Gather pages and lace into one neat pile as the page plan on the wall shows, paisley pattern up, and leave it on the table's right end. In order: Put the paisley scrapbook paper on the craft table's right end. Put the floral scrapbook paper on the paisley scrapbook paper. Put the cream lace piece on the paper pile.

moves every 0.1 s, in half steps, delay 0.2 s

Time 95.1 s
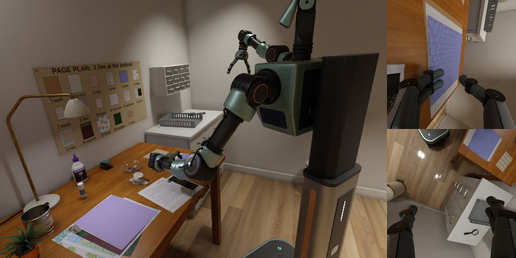C519 R578528628484599502401484494126t500425646i512574647m488574647e618501559 L472640522540548578522412542030t500524646i512477647m488477647e503592421

L492456460493546535500t500525500i500475500m500475500
L491456455493552538500t500517499
L491470450491554539500
L493484451491554539500
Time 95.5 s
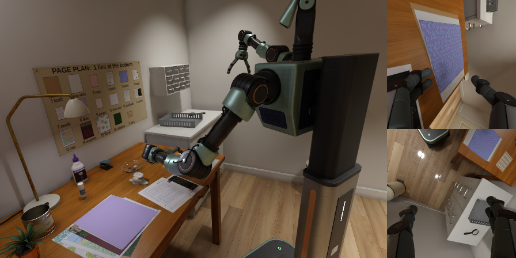C519 R578528628484599502401484494126t500425646i512574647m488574647e618501559 L471633516547558566548420536083t500551646i512451647m488451647e498588420

L493498448491554539500
L493504448493554538500
L493506448493554538500
L493506448492554541500
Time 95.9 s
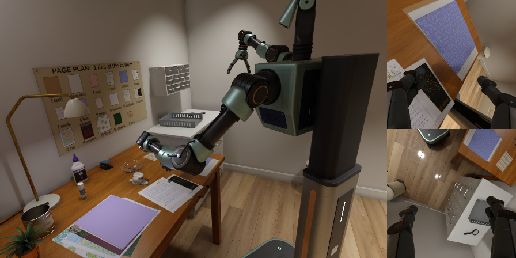C519 R578528628484599502401484494126t500425646i512574647m488574647e618501559 L469630505549576543578440516100t500559645i512442647m488442647e493584421

L494508447492552541500
L496508446492554541500
L496508446491554539500
L494508447491552539500
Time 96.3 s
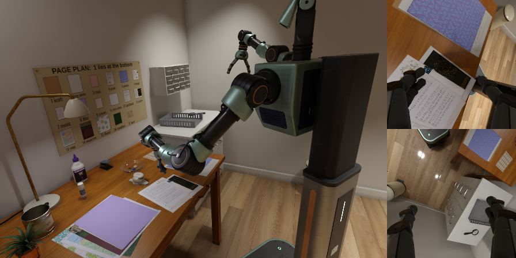C519 R578528628484599502401484494126t500425646i512574647m488574647e618501559 L467632494538590521592465485100t500559645i512442647m488442647e493584418

L495512444491552539500
L495522444493550538500
L494544447493542529500
L495564451497530521500
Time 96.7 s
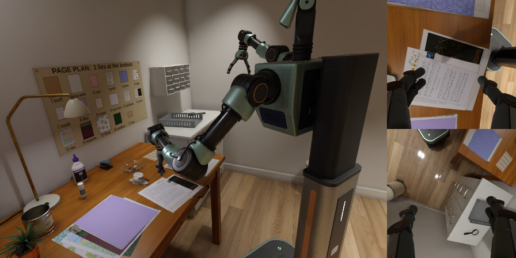C519 R578528628484599502401484494126t500425646i512574647m488574647e618501559 L464635483516599505587489451100t500559645i512442647m488442647e495583411

L496568464499514511500
L498560476498504504500
L500542487
L502526493500500500500
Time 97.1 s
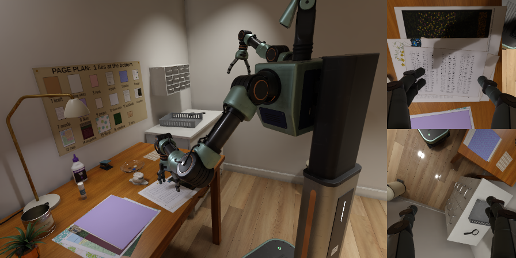C519 R578528628484599502401484494126t500425646i512574647m488574647e618501559 L463646473500600500574500433100t500559645i512442647m488442647e500584402

L502512496
hold
Lm500499500
hold
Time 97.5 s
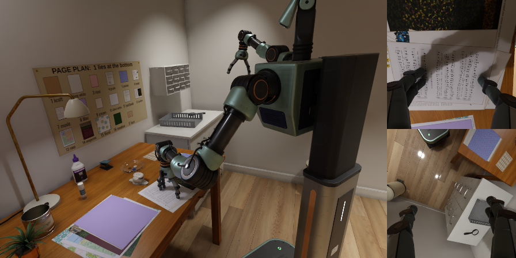C519 R578528628484599502401484494126t500425646i512574647m488574647e618501559 L462653471500600500574500433100t500559645i512442647m488442647e502586402

Lt500493500i500504500m500503500
L500502497500500500500t500487500i500512500m500511500
Lm500511500
Li500512500m500512500
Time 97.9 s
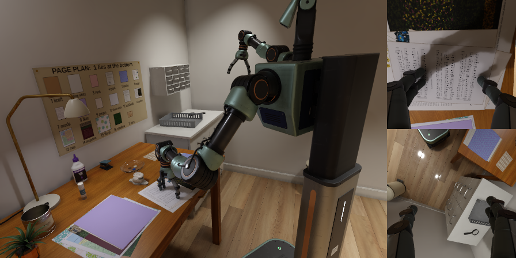C519 R578528628484599502401484494126t500425646i512574647m488574647e618501559 L462653471499600500574501433097t500557645i512443647m488443647e502586402

Lt500493500i500512500m500512500
Lt500494500i500512500m500512500
L502502496t500493500i500512500m500512500
Lt500492500i500512500m500512500
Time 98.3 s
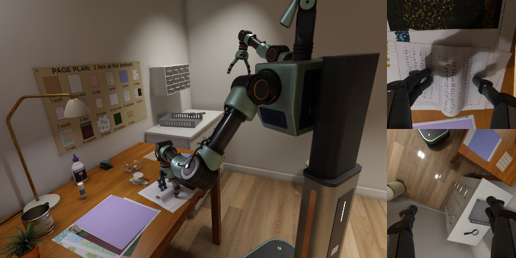C519 R578528628484599502401484494126t500425646i512574647m488574647e618501559 L462653471499600500574501433076t500548645i512456646m488455646e502586402

L505500496t500492500i500511500m500511500
L504498499t500488500i500505500m500505500
L503494497t500489500i500505500m500505500
L503488497t500499500i500503500m500503500
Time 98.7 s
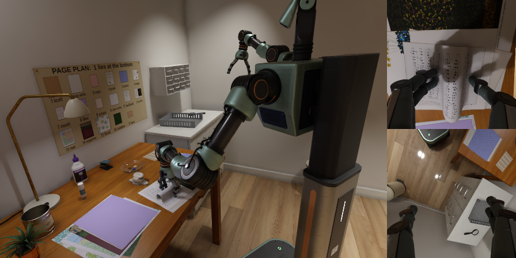C519 R578528628484599502401484494126t500425646i512574647m488574647e618501559 L462653471499600501574501433056t500540645i512467647m488467647e502586402

L503480497t500499500i500505500m500505500
L503474500t500499500i500505500m500505500
L502470499
L500458497t500497500i500503500m500503500
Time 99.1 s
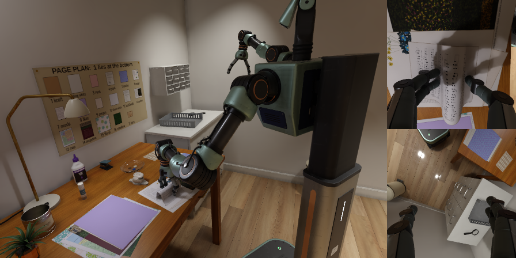C519 R578528628484599502401484494126t500425646i512574647m488574647e618501559 L462650471499600500574501433046t500534645i512471647m488471647e501585401

L500442494t500497500i500503500m500503500
L498426491
L499416490i500502500m500502500
L499420490t500499500i500502500m500502500
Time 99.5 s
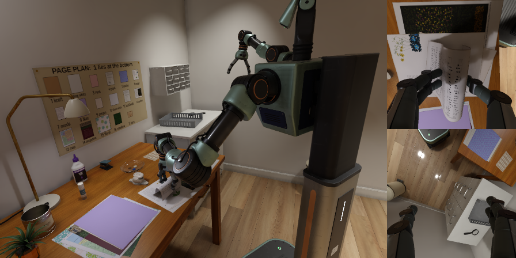C519 R578528628484599502401484494126t500425646i512574647m488574647e618501559 L462641471499600500574501433039t500531645i512475647m488475647e497580398

L501436492
L500456494
L502472496t500499500
L503486497
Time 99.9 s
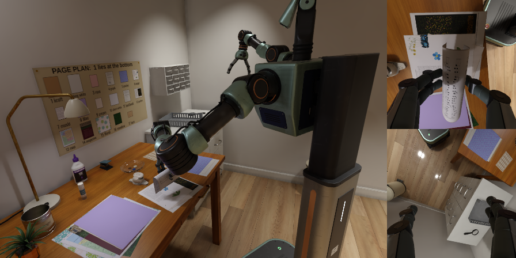C519 R578528628484599502401484494126t500425646i512574647m488574647e618501559 L462627469499600500574501433036t500530645i512477647m488477647e487564393

hold
Li500501500m500501500
hold
hold
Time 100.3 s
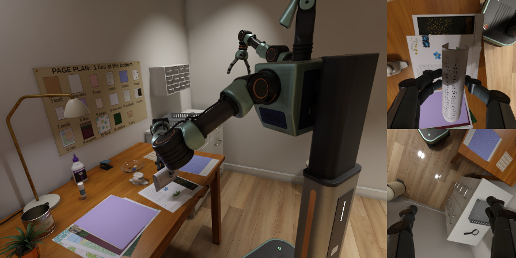C519 R578528628484599502401484494126t500425646i512574647m488574647e618501559 L462624469500600500574501433035t500529645i512478646m488477647e485559392

L488498492501498502500
L471498485501496502500
L445500476503492503500
L423502468503488503500
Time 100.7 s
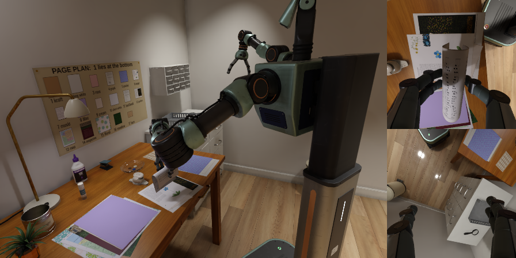C519 R578528628484599502401484494126t500425646i512574647m488574647e618501559 L460624468499600501575501434034t500529645i512478646m488478646e484558392

L408502460501486504500
L404502455501486504500
L401502448502486506500
L405502444504486505500
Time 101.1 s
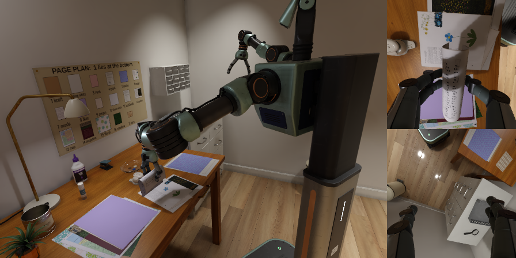C519 R578528628484599502401484494126t500425646i512574647m488574647e618501559 L443626462497600501580503440034t500529645i512478646m488478646e481550391

L410504443504486505500
L411504442502486506500
L417514439501486504500
L433526439498486501500
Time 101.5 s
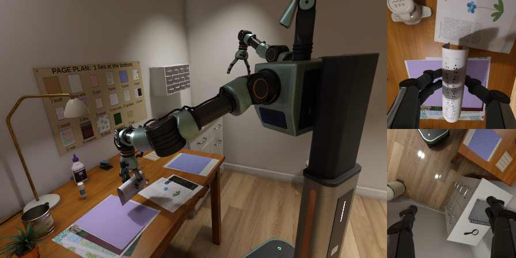C519 R578528628484599502401484494126t500425646i512574647m488574647e618501559 L423627450494600504586507449034t500529645i512478646m488478646e480549392

L481548450497490497500
L524562464495496491500
L543560474494500490500
L541552481494500490500
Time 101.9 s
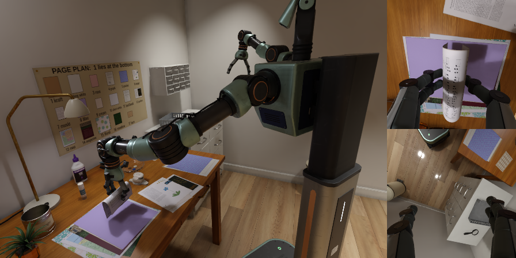C519 R578528628484599502401484494126t500425646i512574647m488574647e618501559 L413634439495600503590505456034t500529645i512478646m488478647e481557397

L528534487495500491500
L516520491495500491500
L507508496
hold
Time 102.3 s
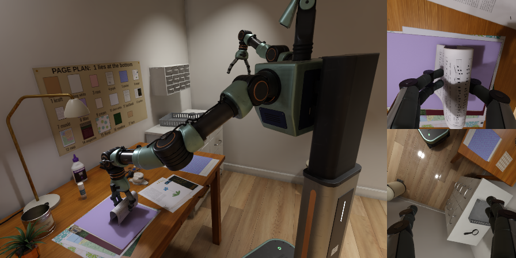C519 R578528628484599502401484494126t500425646i512574647m488574647e618501559 L420644436503600499590497456034t500529645i512478646m488478646e484563397

hold
hold
hold
hold
L504496502
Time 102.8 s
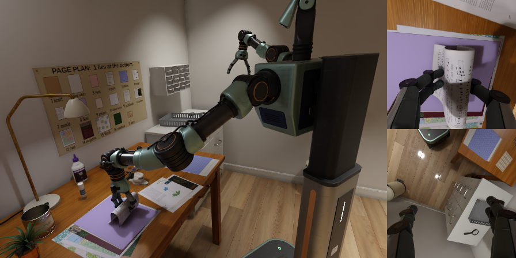C519 R578528628484599502401484494126t500425646i512574647m488574647e618501559 L420645435505600498589495456034t500529645i512478646m488478646e484565399

L506496500
L504496499
hold
hold
hold
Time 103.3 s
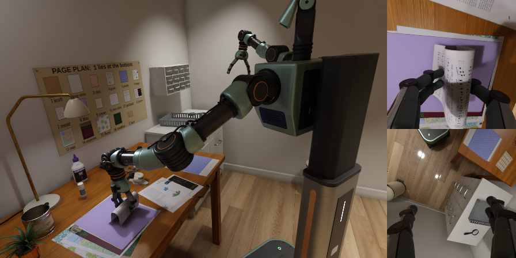C519 R578528628484599502401484494126t500425646i512574647m488574647e618501559 L420645436505600498589495456034t500529645i512478646m488478647e484565399

L504494499t500509502i500489502m500489502
Lt500523503i500469503m500470503
L502490499t500534500i500458500m500458500
L502482499t500530498i500466498m500466498
L504472502
L520470514500502503500i500492498
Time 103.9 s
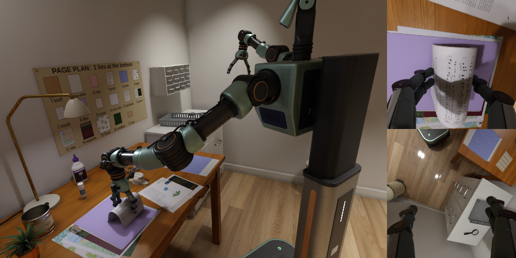C519 R578528628484599502401484494126t500425646i512574647m488574647e618501559 L420645436505600498589495456081t500550648i512452650m488452650e484564399

L541474533501506502500m500497499
L567478554501510502500
L582484569501512502500
L590494578503514503500
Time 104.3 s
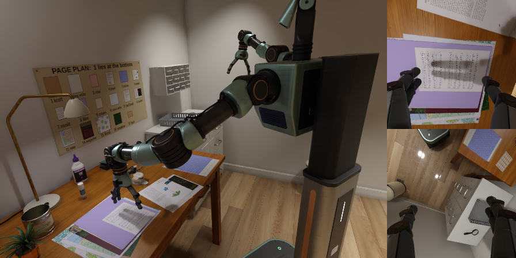C519 R578528628484599502401484494126t500425646i512574647m488574647e618501559 L424640439504600498589496454118t500568646i512433647m488433647e484559395

L593502581503514503500
L594506583503514503500
L589510579503512503500
L580526569501510502500
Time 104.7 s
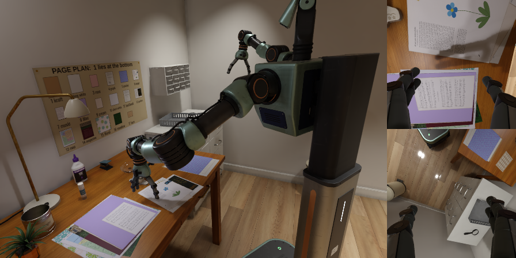C519 R578528628484599502401484494126t500425646i512574647m488574647e618501559 L441639454501600498584498446119t500568645i512433647m488432647e486561392

L565542555501508502500
L547552539502506499500
L527550522500504500500
L513540510
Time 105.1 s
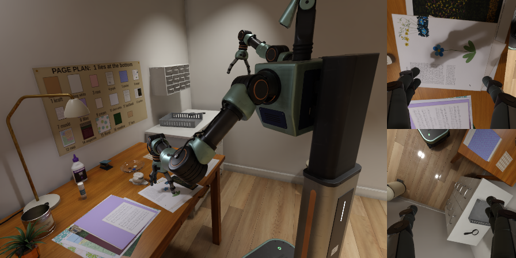C519 R578528628484599502401484494126t500425646i512574647m488574647e618501559 L457644469499600500580500440119t500569645i512432647m488432647e496579400

L508528503
L503512500
hold
hold
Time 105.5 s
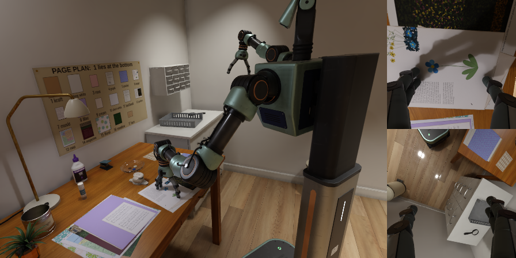C519 R578528628484599502401484494126t500425646i512574647m488574647e618501559 L461653472500600499579500438119t500569645i512432647m488432647e502587405

hold
L502502496t500495500i500504500m500504500
Lt500487500i500512500m500512500
hold
Li500513500m500512500
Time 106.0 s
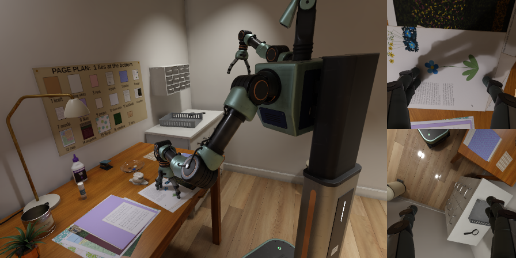C519 R578528628484599502401484494126t500425646i512574647m488574647e618501559 L460653473499600500579500438119t500568645i512433646m488433647e502587405

L500502497t500492500i500513500m500513500
Li500513500m500513500
Lt500493500i500514500m500513500
L503500497t500492501i500514501m500513501
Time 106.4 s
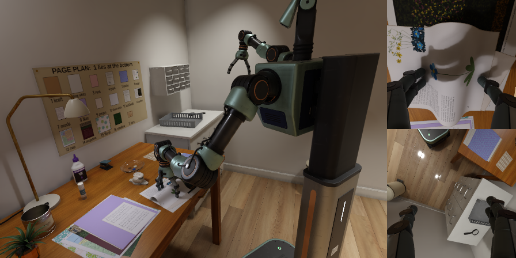C519 R578528628484599502401484494126t500425646i512574647m488574647e618501559 L460653473499600500579500438096t500558645i512445646m488445646e502587405

L503498497t500491501i500513501m500513501
L502494496t500491500i500513500m500512500
L502488496t500491500i500512500m500512500
L502482496t500491500i500505500m500505500
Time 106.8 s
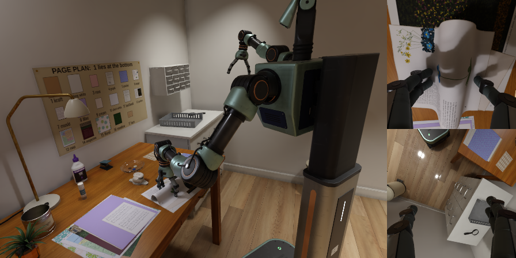C519 R578528628484599502401484494126t500425646i512574647m488574647e618501559 L460653473499600500579501438075t500550646i512458647m488458647e502587405

L503476497t500491500i500505500m500505500
L503472500t500488500m500504500
L504462502t500499500m500503500
L504452505t500498499i500505499m500505499
